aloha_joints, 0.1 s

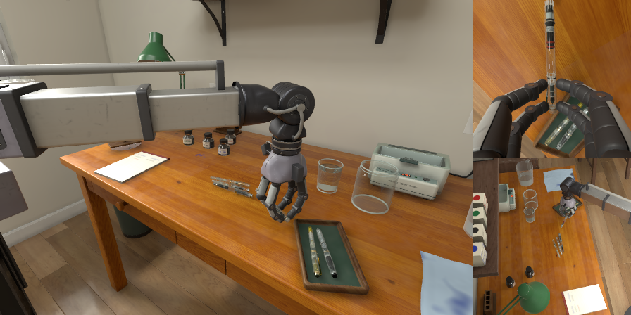R joints -49 142 125 0 -90 -11, 536 567 52, 0 0 -100, 49 87 0, 10, tips 18 -13 146, 18 13 146, -18 13 146, -18 -12 146. Torso joints 717. Camera 727 137 392, -54 74 -41, 81 59 -1
[-0.860, 0.142, 0.125, 0.006, -1.571, -0.195, 0.08, 0.018, -0.013, 0.146, 0.018, 0.013, 0.146, -0.018, 0.013, 0.146, -0.018, -0.012, 0.146, 0.717]

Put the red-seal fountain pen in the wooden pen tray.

[-0.797, 0.156, 0.138, -0.002, -1.573, -0.066, 0.00, 0.018, -0.008, 0.145, 0.018, 0.007, 0.144, -0.018, 0.005, 0.143, -0.018, -0.005, 0.143, 0.717]
